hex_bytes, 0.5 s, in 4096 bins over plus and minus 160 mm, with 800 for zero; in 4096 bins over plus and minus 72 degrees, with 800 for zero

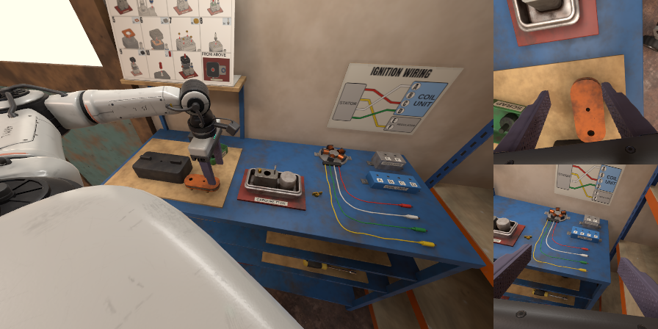R 398 136 -22, 14 50 86, 99 -5 -13, 128. L -104 405 404, 4 99 11, -18 11 -98, 76. Base. Head 42 43. Camera 494, 0 68 73, 100 0 0

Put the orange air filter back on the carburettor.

80080080080080080000058D88B8E776B7F780167B800800800800800
